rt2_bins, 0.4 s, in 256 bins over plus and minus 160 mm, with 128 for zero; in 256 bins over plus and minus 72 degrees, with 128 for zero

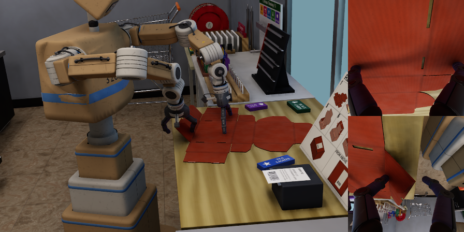R 349 -30 33, -9 49 -87, -98 -20 0, 75, tips 0 -46 146, 0 45 147. L 510 125 -3, 16 1 -99, -4 100 0, 126, tips 0 101 127, 0 -102 129. Base. Camera 807 -1560 669, -28 90 -34, 96 27 -7

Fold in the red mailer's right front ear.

0 150 101 143 128 128 128 105 128 128 128 128 128 128 128 128 128 128 128 128 0 128 128 128 128 128 128 128 128 128
